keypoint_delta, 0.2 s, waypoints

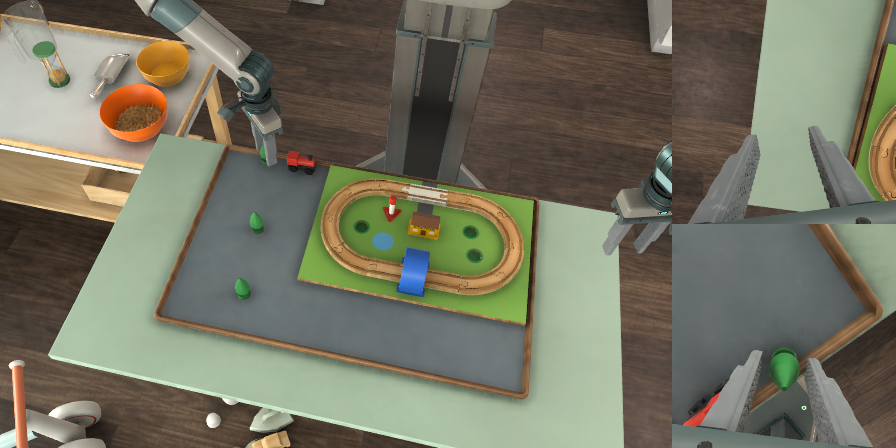R -177 1163 971, 0 100 0, -51 0 86, 46. L 559 1035 623, 0 100 0, -100 0 -8, 52. Base. Camera 1203, 0 84 55, 100 1 0

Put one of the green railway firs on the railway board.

R500501500494499510505499490 L501500498500501503500501503 B500500500
